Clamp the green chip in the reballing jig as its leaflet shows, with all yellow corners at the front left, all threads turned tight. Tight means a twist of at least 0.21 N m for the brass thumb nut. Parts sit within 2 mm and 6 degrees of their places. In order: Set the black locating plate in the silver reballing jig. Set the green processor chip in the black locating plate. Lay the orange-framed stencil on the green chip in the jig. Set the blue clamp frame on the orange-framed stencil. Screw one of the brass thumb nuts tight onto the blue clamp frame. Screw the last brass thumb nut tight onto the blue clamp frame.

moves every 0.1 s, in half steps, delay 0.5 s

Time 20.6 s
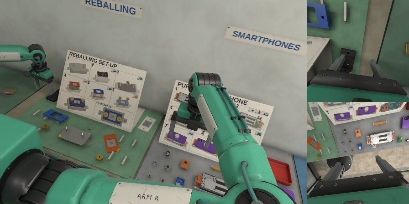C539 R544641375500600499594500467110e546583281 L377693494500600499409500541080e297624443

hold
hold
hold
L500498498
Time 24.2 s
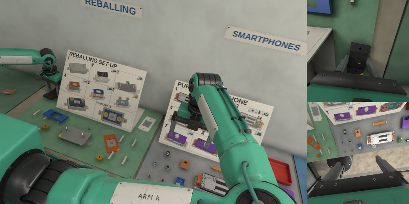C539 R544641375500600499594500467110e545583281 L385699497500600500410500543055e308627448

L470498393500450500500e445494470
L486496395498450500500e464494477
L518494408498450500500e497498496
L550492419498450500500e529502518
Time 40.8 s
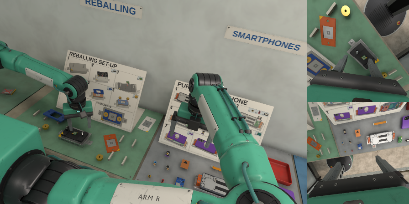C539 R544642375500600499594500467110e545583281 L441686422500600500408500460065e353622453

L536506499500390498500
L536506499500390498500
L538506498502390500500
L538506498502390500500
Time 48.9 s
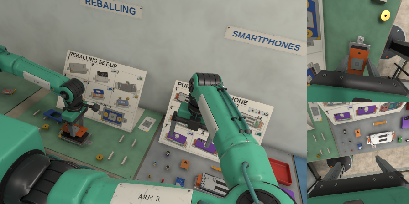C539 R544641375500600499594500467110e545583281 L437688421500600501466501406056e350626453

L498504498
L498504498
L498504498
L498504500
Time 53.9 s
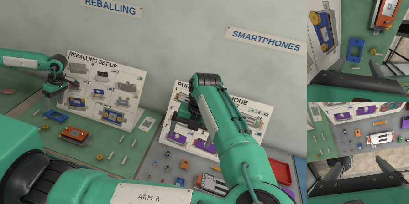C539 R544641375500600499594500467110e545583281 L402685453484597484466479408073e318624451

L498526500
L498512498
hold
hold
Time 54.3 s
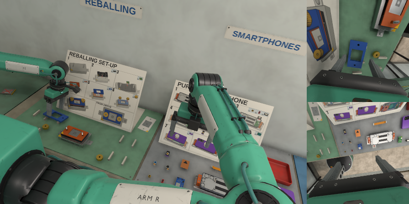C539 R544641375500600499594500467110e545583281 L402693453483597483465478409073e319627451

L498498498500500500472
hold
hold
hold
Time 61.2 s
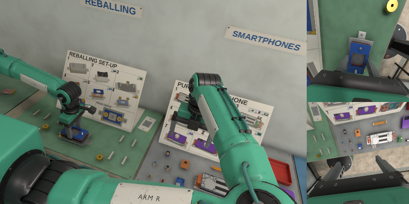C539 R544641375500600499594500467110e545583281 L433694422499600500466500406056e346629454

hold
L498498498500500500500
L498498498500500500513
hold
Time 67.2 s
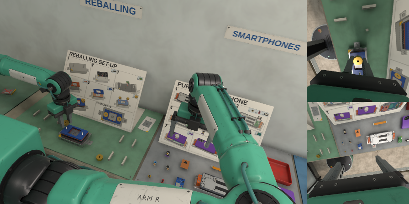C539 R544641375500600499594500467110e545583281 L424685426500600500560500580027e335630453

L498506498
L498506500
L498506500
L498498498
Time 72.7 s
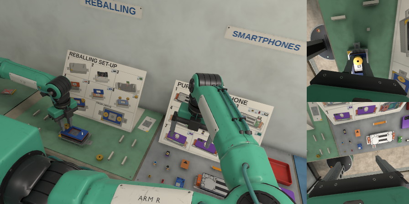C539 R544641374500600500594500467110e545583281 L424690425501600500560500580027e334633453

L503504506
L507504505
L507504503
L504504499
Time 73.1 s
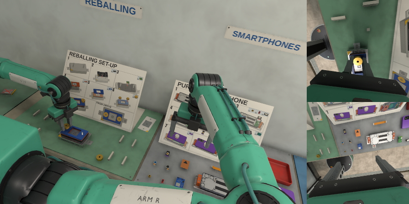C539 R544641374500600500594500467110e545583282 L424690426500600500560500580027e334633453

L502504498
L497504496
L495504495
L493502495
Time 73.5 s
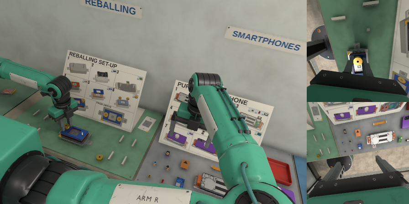C539 R544641375500600500594500467110e545583282 L424690426499600500560501580027e335633453

L491502495
L491504495
L493504497
L493504497500498500500
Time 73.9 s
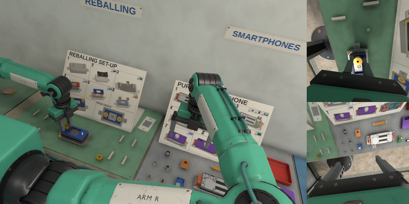C539 R544642375500600499594500467110e545583282 L424690426500600500560500580027e335633453

L493504495
L491504493
L491506491
L498498498500500500500
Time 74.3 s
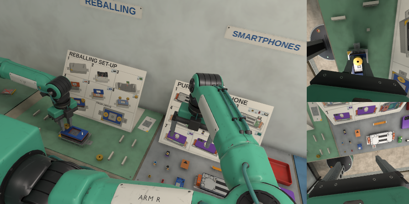C539 R545642375500600499594500467110e545583281 L424690426500600501560499580027e334633453

hold
hold
L496498499
hold
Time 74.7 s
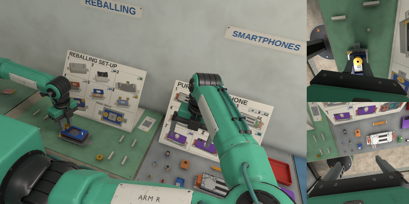C539 R544642375500600499594500467110e545583281 L424690426501600501559499581027e334633453

hold
L496498499500530500500
L495498497498578502500
L495498497498610502500
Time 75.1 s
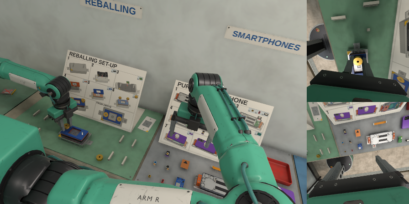C539 R544641375500600499594500467110e545583281 L424690426501600501559499581027e334633453

L495498497498620502500
L495498497498620502500e502486502
L496498499498620502500
L496498499500620502500
L496498499500622500500
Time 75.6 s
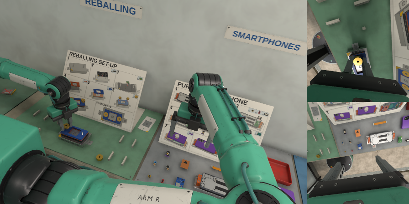C539 R544641375500600499594500467110e545583281 L424690426501600501578499563027e334633453

L496498499500620502500
L496498499500620502500e504486501
L496498499500620500500
L496498499500620500500
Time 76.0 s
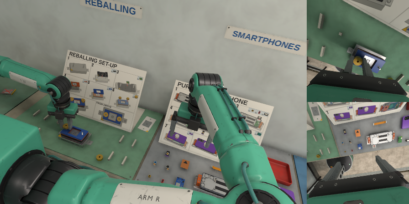C539 R544641375500600499594500467110e545583281 L424690426500600500598500479027e334631453

L496498499500618502500
L496498499500620502500e502486502
L496498499498620500500
L496498499498620500500
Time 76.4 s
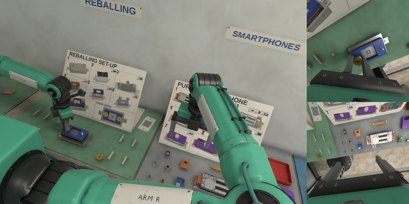C539 R544641375500600499594500467110e545583281 L424690426500600500545500411027e334629453

L496498499500618502500
L496498499500618502500
L496498499500620502500e504488501
L496498499500618502500
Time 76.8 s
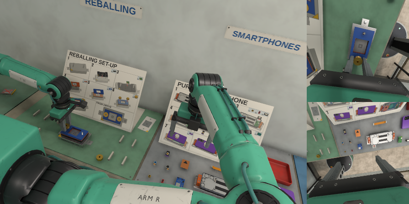C539 R544642375500600499594500467110e545583281 L424690425500600500458500409027e335627454

L496498499500618502500
L496498499500618502500
L496498499500620502500e504492501
L496498499500618502500
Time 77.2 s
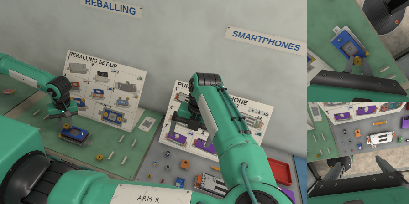C539 R544641375500600499594500467110e545583281 L424690425501600500403501476027e335626454

L496498499500618502500
L496498499500618502510
L496500499500558502509
L496498499500460500500e502494500
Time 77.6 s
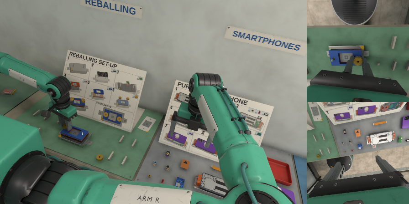C539 R544641375500600499594500467110e545583281 L424690425501600500420500560027e335625454

L498498498500400500500
L500498498500384500500
L500500498500382500500
L498500498502382500500
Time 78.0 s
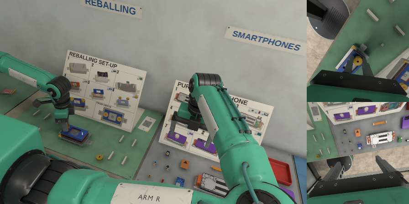C539 R544642375500600499594500467110e545583281 L423690426500600500496500600030e335624454

L498498498502382500500
L498498498500382500500e502500502
L498498500500382500500
L498498500500380500500
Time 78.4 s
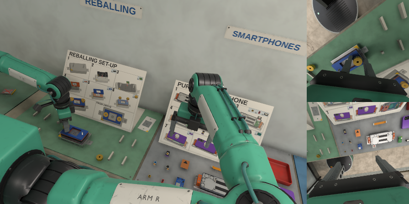C539 R544641375500600499594500467110e545583281 L423690425500600500446500584036e335624454

L498498498502382498500
L496498499502382500500
L498498498500382500500
L498500498500382500500
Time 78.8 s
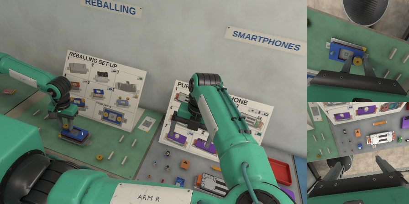C539 R544642375500600499594500467110e545583281 L423691425500600500401500511036e335625454

L498500498502382500500
L498498500502382500500e500504500
L498498500502382498500
L498498498502380498500
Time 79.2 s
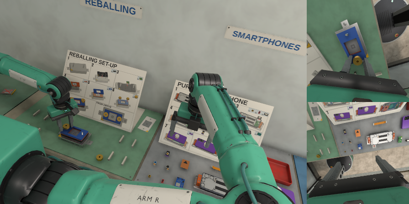C539 R544641375500600499594500467110e545583281 L423690425500600500429500429036e335626454

L498500498500382500500
L498500498500384500500e504506499
L498498498500382500500
L498496498500382500500
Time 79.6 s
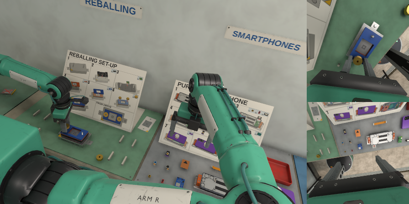C539 R544641375500600499594500467110e545583281 L423690425500600500510500401036e335628453

L496498499500382500500
L496500501502382500500
L498500498502382500500e502506500
L500498498500382500500
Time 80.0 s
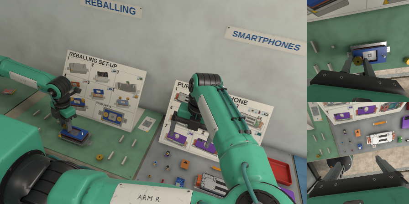C539 R544641375500600499594500467110e545583281 L423691426500600500578500437036e334630453

L498498498500412500500
L498500498500462500500
hold
L498498500500500500500
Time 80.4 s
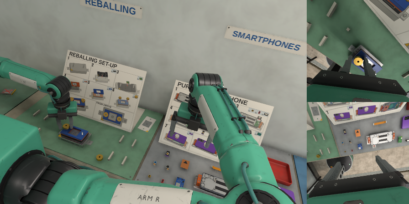C539 R544641375500600499594500467110e545583281 L423690426500600500595500532036e334633453

L498498500500500500481
L498498498500530500500
L498498498500578500500
L498498498500610500500
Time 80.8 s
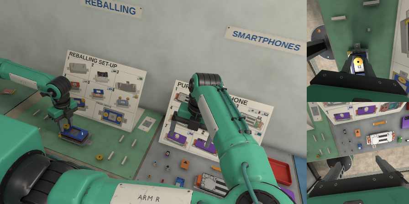C539 R544641375500600499594500467110e545583281 L423691425500600500560500580036e334634453

L498498498500618500500e502484502
L498498498500618500500
L496498499500616500500
L496498499500618500500
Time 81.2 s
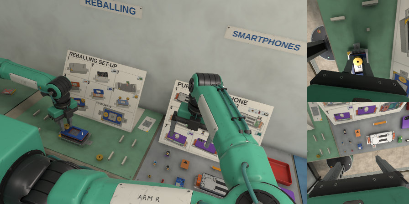C539 R544641375500600499594500467110e545583281 L423691426500600500566500575027e334634453

L496498499500620500500
L496498499498618500500e502490500
L496498499498618502500
L496498499500618500500
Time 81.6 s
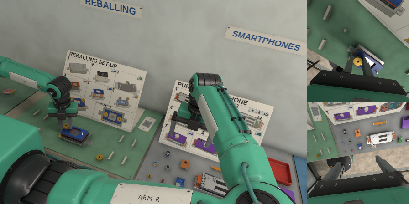C539 R544642375500600499594500467110e545583281 L424691426500600500600500500027e335631453

L496498499500620500500
L496498499500618500500
L496498499500618500500e502488502
L496498499500618502500
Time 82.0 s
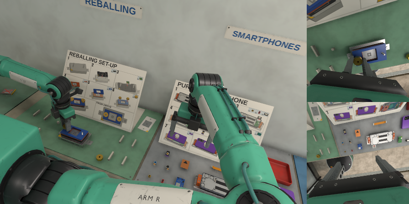C539 R544641375500600499594500467110e545583281 L424691426500600500563500422027e334629453

L496498499500620502500
L496498499500620500500
L496498499498618500500e502490500
L496498499498618502500
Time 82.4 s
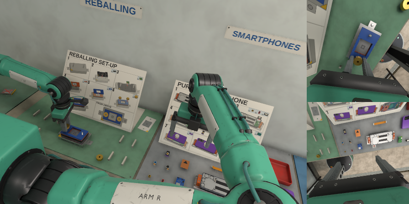C539 R544642375500600499594500467110e546582281 L424691425501600500479500402027e334628453

L496498501500618502500
L496498501500618502500
L496498501500618502500e504492501
L496498501500618500500
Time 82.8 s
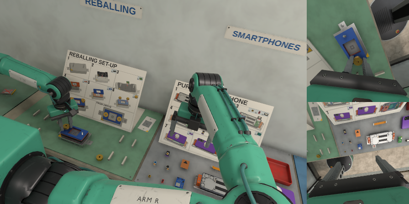C539 R544641375500600500594500467110e545584281 L424691425501600500411501455027e335626454

L496498501500618500500
L498498498500618502500e504490501
L498498498500618502510
L498498498500558500508
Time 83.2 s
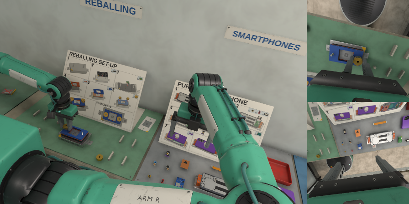C539 R544642375500600499594500467110e545583281 L424691425500600500405500530027e335625454

L498498498500460500500
L498498498500400500500
L498500500502382500500e502504502
L498500500502382500500
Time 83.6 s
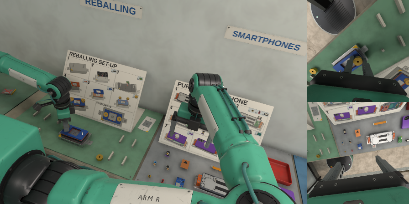C539 R544641375500600499594500467110e545583281 L423691425500600500474500597027e335623454

L498498498500382500500
L498498498500382500500
L498498498500382500500e500502502
L498498498502382498500
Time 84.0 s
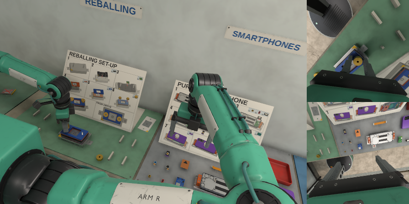C539 R544642375500600499594500467110e545583281 L423691425500600500465500594035e335624454

L498498498502380500500
L498498498500382500500
L498500498500380498500
L496500501502382498500
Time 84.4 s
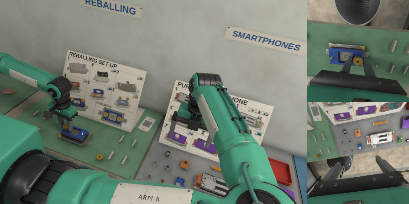C539 R544641375500600499594500467110e545583281 L423691426500600500405500532035e335625454

L496498499502382500500
L498498498500382500500e504502499
L500498498500382500500
L498498498502382500500
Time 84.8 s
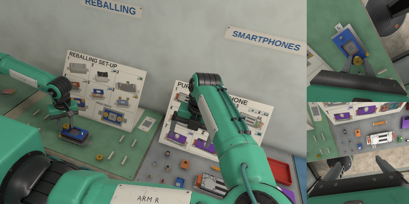C539 R544641375500600500594500467110e545583281 L424691425500600500416500446035e335626454

L498500498502382500500
L498498500502382500500
L498500500500382500500
L498500498500382498500e498504500
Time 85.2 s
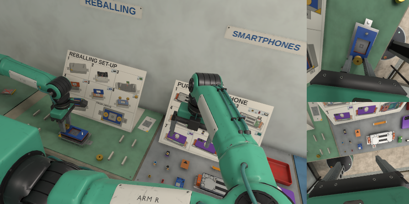C539 R544641375500600499594500467110e545583281 L423691425500600500489500401035e335628453

L496498499502382500500
L498496498502382500500
L498498498500382500500
L498500498500380500500
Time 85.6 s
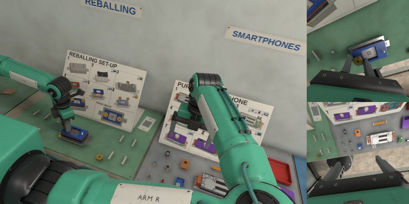C539 R544642375500600499594500467110e545583281 L423691426500600500571500429035e335630453

L498500498502382500500
L498498498502412500500
L498498498500462500500
hold
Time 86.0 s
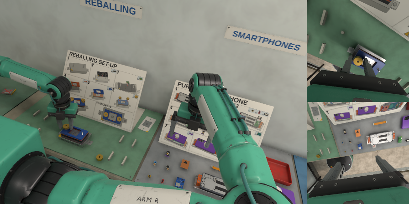C539 R544641375500600499594500467110e545584281 L424691426500600500599500510035e335631453

L498500500500500500500
L498498500500500500481
L498498498500530498500
L498498498500578498500
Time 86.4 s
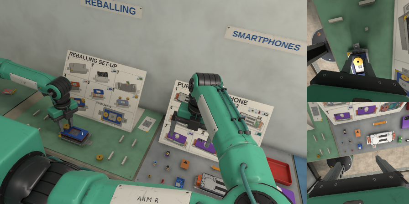C539 R544641375500600499594500467110e545584281 L423691425500600500562500579035e335634453

L498498498500610500500
L498498498500618500500
L498498498500620500500e500484502
L498498498500618500500
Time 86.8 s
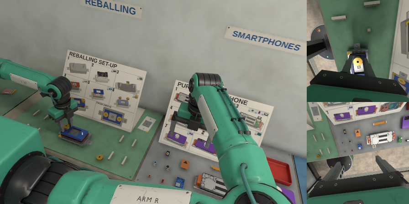C539 R544641375500600499594500467110e545584281 L423691426500600500558500581028e335634453

L496498499500620500500
L496498499500618500500
L496498499500618500500
L496498499500618502500e504488499
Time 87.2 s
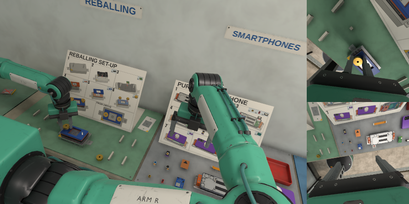C539 R544641375500600499594500467110e545584281 L424691426500600500597500523027e334633453

Re503496504 L496498499500618502500
L496498499500618500500
L496498499498618500500e502494500
L496498499500616500500
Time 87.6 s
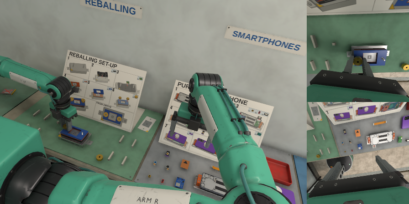C539 R544642375500600499594500467110e545584281 L424691426501600500579500438027e334631453

L496498499500618500500
L496498499500618502500
L496498499500618502500
L496498499500618500500
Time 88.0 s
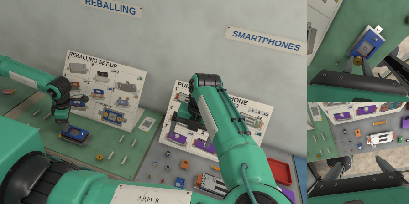C539 R544642375500600499594500467110e545584281 L424691426501600500501500400027e334629453

L496498499498618500500e504488501
L496498501500618502500
L496498501500618502500
L496498501500618500500
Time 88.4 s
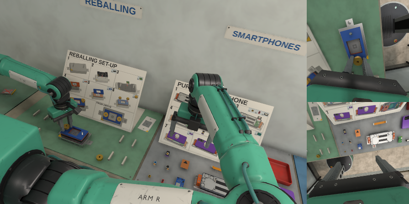C539 R544642375500600499594500467110e545583281 L424691425500600500423500436027e335628453

L496498501500618500500
L498498500500618500500e504492501
L498498498500618500500
L498498498500616500510
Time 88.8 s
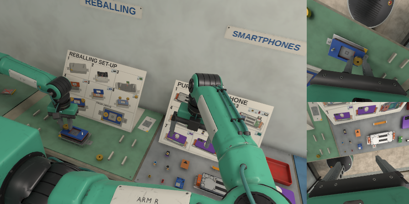C539 R544642375500600499594500467110e545584281 L424691425500600500402500519027e335626454

L498498498500558500508
L498498498500464500500
L496498499500400500500e502502502
L498498498500384500500
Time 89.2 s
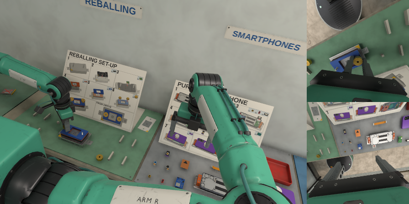C539 R544641375500600499594500467110e545584281 L424691425500600500454500589027e335625454

L498498500502382500500
L498500500502382500500
L498500498500382500500e500502502
L498498498500382500500
